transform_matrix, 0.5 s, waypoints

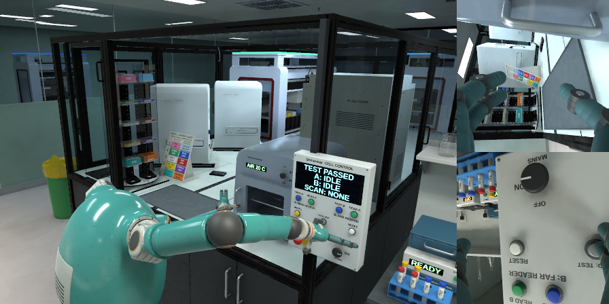R 570 -536 342, 92 -13 -37, 14 99 1, 126, tips 0 -80 143, 12 79 144, -12 79 143. L 656 205 204, 63 77 -10, -3 -10 -99, 60, tips 0 39 145, 12 -38 147, -12 -38 147. Base. Camera -414 -1122 938, 61 74 -26, 77 -64 1
right matrix: -0.365 0.143 0.920 0.570 0.057 0.990 -0.131 -0.536 -0.929 0.005 -0.370 0.342; gripper: 0.126; thumb: 0.000 -0.080 0.143; index: 0.012 0.079 0.144; middle: -0.012 0.079 0.143
left matrix: 0.778 -0.033 0.627 0.656 -0.627 -0.102 0.772 0.205 0.039 -0.994 -0.101 0.204; gripper: 0.060; thumb: 0.000 0.039 0.145; index: 0.012 -0.038 0.147; middle: -0.012 -0.038 0.147
base: 0.000 0.000 0.000

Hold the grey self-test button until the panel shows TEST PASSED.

right matrix: -0.367 0.153 0.918 0.529 0.063 0.988 -0.139 -0.535 -0.928 0.007 -0.372 0.343; middle: -0.012 0.077 0.144
left matrix: 0.778 -0.030 0.628 0.657 -0.627 -0.101 0.772 0.205 0.041 -0.994 -0.098 0.204; index: 0.012 -0.039 0.147; middle: -0.012 -0.039 0.147
